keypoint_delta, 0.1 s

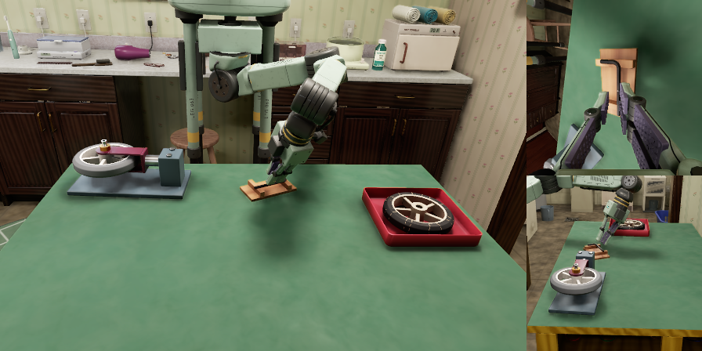R 45 425 793, -24 87 44, 40 50 -77, 15. Base. Camera 486, 2 48 88, 100 -4 0

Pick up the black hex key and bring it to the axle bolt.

R503510499500501500501500500 B500500500
